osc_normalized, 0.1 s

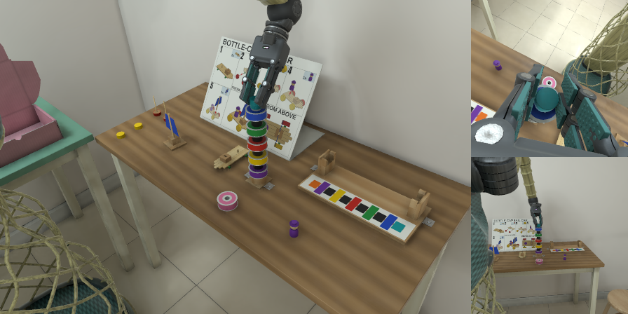R 683 -333 279, -68 -21 -70, -30 95 0, 28. Camera 143 -949 721, 48 64 -61, 76 -64 -7

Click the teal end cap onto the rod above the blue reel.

[-0.001, -0.001, 0.011, 0.000, 0.000, 0.000, 0.66]
